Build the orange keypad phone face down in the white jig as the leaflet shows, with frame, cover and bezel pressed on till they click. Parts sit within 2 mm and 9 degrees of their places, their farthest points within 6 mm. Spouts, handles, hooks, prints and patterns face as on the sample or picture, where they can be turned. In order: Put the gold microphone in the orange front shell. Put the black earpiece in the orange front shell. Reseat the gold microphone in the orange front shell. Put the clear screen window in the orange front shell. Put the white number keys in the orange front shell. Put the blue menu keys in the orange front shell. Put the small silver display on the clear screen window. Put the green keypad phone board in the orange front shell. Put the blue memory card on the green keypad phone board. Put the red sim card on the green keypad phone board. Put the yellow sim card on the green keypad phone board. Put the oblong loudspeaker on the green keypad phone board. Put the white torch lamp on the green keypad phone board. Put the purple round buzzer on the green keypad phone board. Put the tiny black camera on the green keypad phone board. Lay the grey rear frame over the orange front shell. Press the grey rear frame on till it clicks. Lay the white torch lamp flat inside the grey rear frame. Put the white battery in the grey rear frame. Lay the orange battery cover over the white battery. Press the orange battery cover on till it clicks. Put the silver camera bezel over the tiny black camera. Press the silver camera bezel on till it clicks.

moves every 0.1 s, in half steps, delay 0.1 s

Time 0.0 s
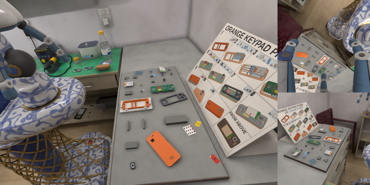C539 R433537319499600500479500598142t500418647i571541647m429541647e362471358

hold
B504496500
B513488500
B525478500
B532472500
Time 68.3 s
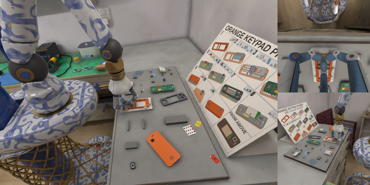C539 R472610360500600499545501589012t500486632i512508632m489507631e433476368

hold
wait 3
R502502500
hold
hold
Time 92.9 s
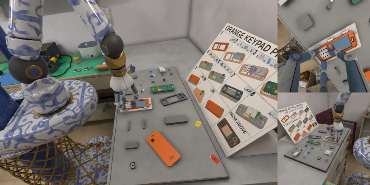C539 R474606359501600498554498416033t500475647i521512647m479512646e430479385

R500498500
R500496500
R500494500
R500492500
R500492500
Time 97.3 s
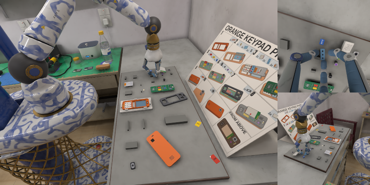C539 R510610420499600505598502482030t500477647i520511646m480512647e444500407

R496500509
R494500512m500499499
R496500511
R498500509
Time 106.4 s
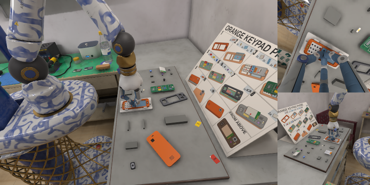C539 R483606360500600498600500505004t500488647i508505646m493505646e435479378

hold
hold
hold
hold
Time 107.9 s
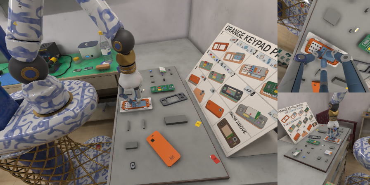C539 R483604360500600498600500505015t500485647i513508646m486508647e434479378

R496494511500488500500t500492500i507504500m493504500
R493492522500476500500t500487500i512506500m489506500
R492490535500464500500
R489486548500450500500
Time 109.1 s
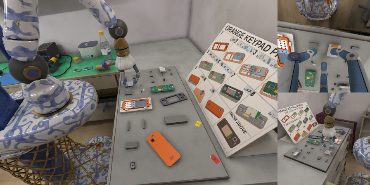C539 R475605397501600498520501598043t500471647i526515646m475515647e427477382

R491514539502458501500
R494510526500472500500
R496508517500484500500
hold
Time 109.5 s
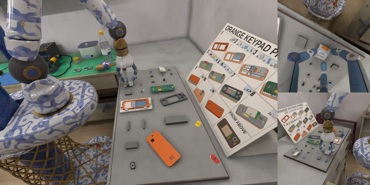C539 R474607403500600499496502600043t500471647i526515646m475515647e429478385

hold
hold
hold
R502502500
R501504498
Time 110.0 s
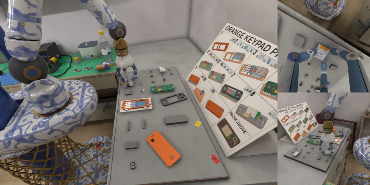C539 R474607403500600499496501600043t500471647i526515646m475515647e429478385

R500504498
R500504500
hold
hold
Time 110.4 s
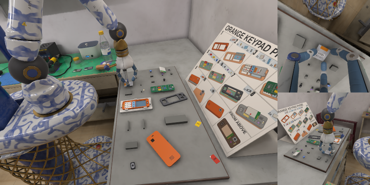C539 R474608403500600499496501600043t500471647i526515646m475515647e430479385

hold
Rt500506500i496498500m504497500
hold
Rm504497500
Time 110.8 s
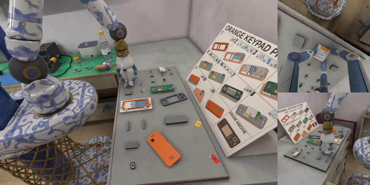C539 R474608403500600499496501600039t500474647i524514646m476514647e430479385

Rt500502499i499500500m501499499
Rt500503499i498499499m503499499
hold
hold
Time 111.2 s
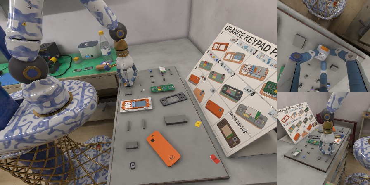C539 R474608403500600499496501600036t500476647i523514647m477513647e430479385

Rt500502499
hold
R500498500
R500494498e493498504
R500490498
R500486500
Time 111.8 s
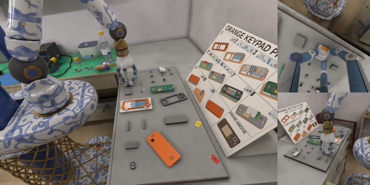C539 R474607403500600499496501600036t500476647i523514646m477513647e429478386

R501482498
R501476496
R502474491
R508476480
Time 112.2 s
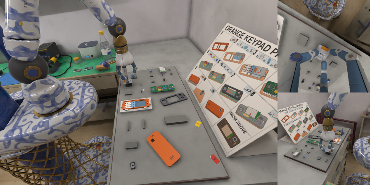C539 R474603403500600499496501600036t500476647i523514646m477513647e426477384

R513480466
R519486450
R526494436500498500500
R531502423
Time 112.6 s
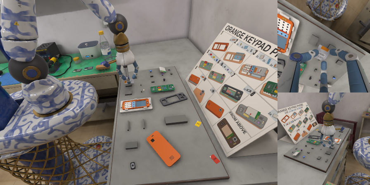C539 R478599392500600499495501600036t500476647i523514646m477513647e426475378

R534510410
R536514409
R534516416
R529518430
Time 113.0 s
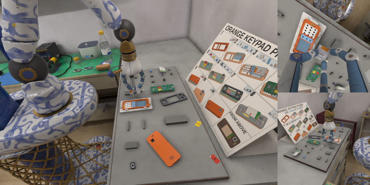C539 R485602373499600499495500600036t500476647i523514646m477513647e433477372

R522516444
R515512459
R511508475
R506506488
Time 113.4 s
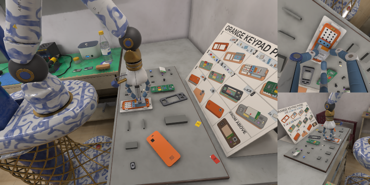C539 R489605363499600499495501600036t500476647i523514646m477513647e438479369

hold
R500500500
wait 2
R500502498
R501504498500502500500
R501504498
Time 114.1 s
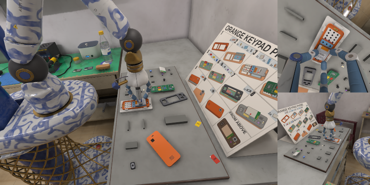C539 R489606363500600499495501600036t500476647i523514646m477513647e438479369

hold
R500502500
hold
hold
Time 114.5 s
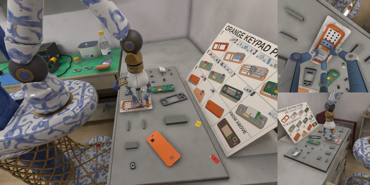C539 R489606362500600499496501600036t500476647i523514646m478513647e439479369

hold
hold
R500498500500502500500
hold
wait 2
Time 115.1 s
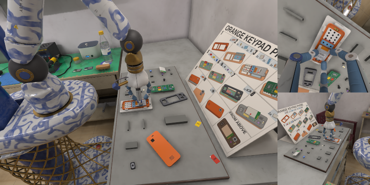C539 R489606362500600499497501600036t500476647i523514646m478513647e439479369

hold
R500500500500498500500
hold
R500498500
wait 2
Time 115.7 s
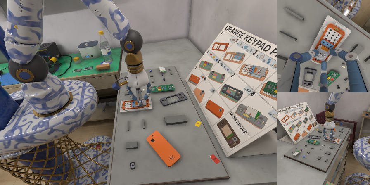C539 R489606362500600499496501600036t500476647i523514646m478513647e439479369

Rm502498499
Rt500500499i499499499m501499499
Rt500498500i501500500m499500500
Rt500496500i502501500m498501500
hold
Rt500497500m498501500
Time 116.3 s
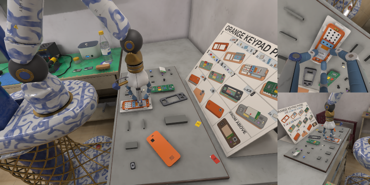C539 R489606362500600499496501600039t500473646i524514646m477513647e439479369

hold
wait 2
R500496500
R500494500
R500492500
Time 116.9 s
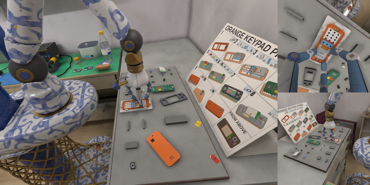C539 R489606362500600499496501600042t500471646i525514646m475514647e438479369

R500492500
R500494500
R500496500
hold
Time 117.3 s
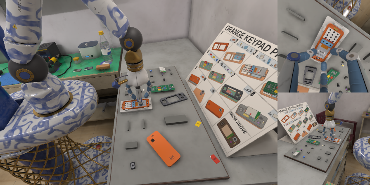C539 R489604362500600499496501600042t500471646i525514646m475514647e437479369

hold
hold
R503498503500506500500t500505500i496498500m504498500
R506496507500512500500
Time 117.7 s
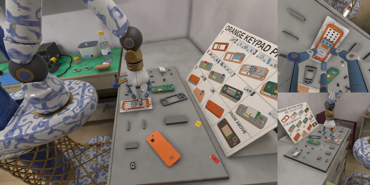C539 R490604363500600499498501600041t500472646i525514646m476514647e437479369

R513492511500522500500i496498500m504498500
R521490518500536498500t500504499i495497498m505497498
R527486527500550500500t500513495i483490492m517490492e505508530
R534484531500562500500t500502499i497498499m503498499e509512537
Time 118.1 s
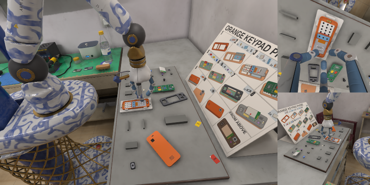C539 R494602367500600499524501597023t500480645i517510644m484509644e438479373

R542492538500574500500t500508497i490494496m510494496e514516542
R544500541502582500500t500493503i508505504m492505504e521524544
R547508544502586500500
R547514542500586498500i508505504
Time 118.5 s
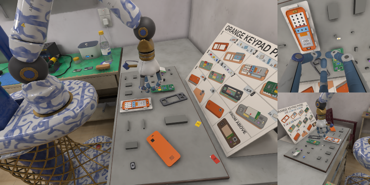C539 R504601375500600499575501566023t500479646i516509645m484509645e442485383

R542518538500578498500
R537520535502568500500m498501501
R531518528502556500500
R523514519500542498500
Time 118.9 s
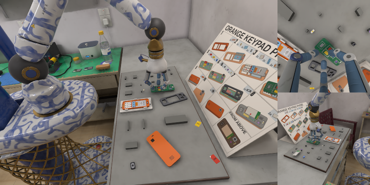C539 R512605383500600498598500520030t500477647i520512647m480512647e448493392

R515510513500528498500
R508508508502516500500
R503506503502508500500
hold
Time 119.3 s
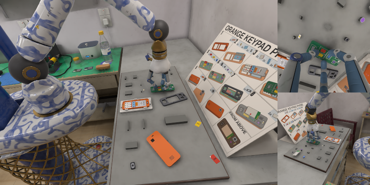C539 R515607385501600499600499505030t500477647i520512647m480512647e449495394

hold
R500498500
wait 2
R500502500
R502504500
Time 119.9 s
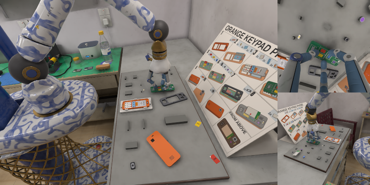C539 R515607385501600499600499505030t500477647i520512647m480512647e449495394

R502504500
R500504500
hold
hold
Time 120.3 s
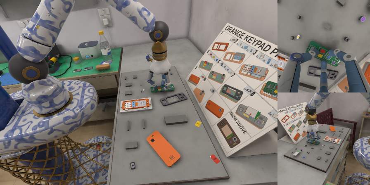C539 R515608385501600498600499505030t500477646i520512647m480512647e450496394

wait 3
Rt500505500i496497500m504497500
hold
Rt500505500i496497500m504497500
Rt500500499i495497500m501500500
Rt500503498i496498498m504497498
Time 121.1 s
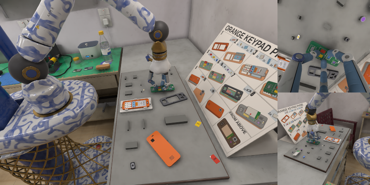C539 R515608385501600499600499505024t500479647i517509647m482510647e450496394

hold
hold
hold
Rt500501500
R498498499
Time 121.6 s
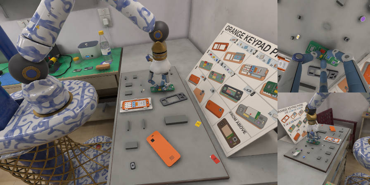C539 R515608385501600498600499505022t500483645i517509647m482509647e450496394

R498496499
R500490500
R500486500
R500480498t500502501i498499501m502500501
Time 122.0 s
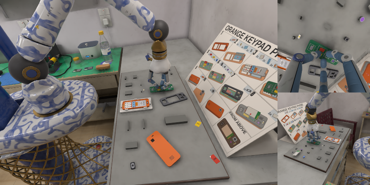C539 R515606385501600498600499505016t500483645i513508645m486507645e449495394

R497476497
R493474496t500503501i498499501m502499501
R485476489t500504501i497498501m503498501e480484501
R475480481t500504500i496498500m504498500e477480497
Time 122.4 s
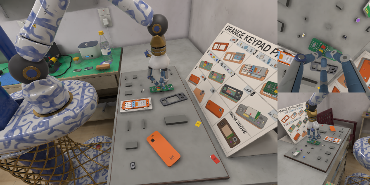C539 R513601383501600499600499505011t500486647i512507647m488507647e446491393

R480490486498500500500t500505500i496497500m504497500e485484495
R492496494t500505500i495497500m505497500e495494497
Rt500505500i495497500m505497500
Rt500501500i499500500m501500500
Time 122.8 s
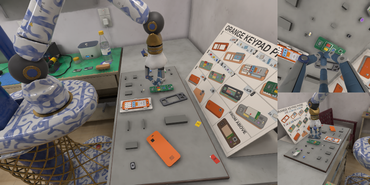C539 R510599381501600498600499505002t500491647i507504647m492504647e444489392

Rt500492499i507504499m494504499
Rt500487499i512507499m489507499
Rt500485500i514508500m486508500
Ri510506500m490506500
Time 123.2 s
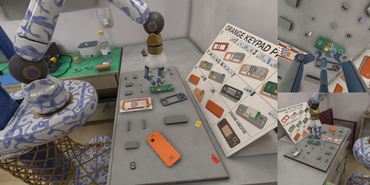C539 R510599381501600498600499505022t500480646i516509647m484509646e444489392

hold
hold
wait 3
R502502501t500501500i499500500
R505504503t500506498i494496498m506496498
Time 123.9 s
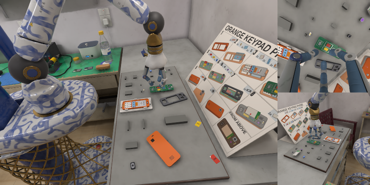C539 R510600381501600498600499505034t500475647i522513647m479513646e444490392

R508512506t500501500i498499500m501499500
R509520510500498500500t500505498i494496498m506496498
R511526512t500498501i502501501m499501501
R511526512i502501501
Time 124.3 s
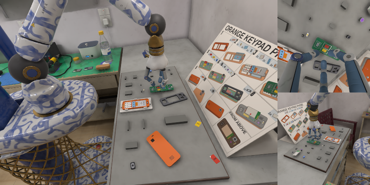C539 R512602383501600498600499505027t500479646i518511646m481511646e446491393

R509520510502498500500
R505512505
hold
R500502500m499500500
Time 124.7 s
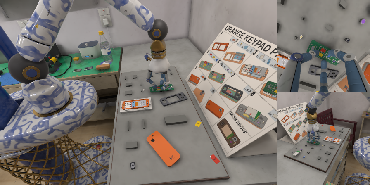C539 R514607385501600498600499506030t500477647i520511647m481511646e449495394

hold
hold
hold
R500502500
R500504500
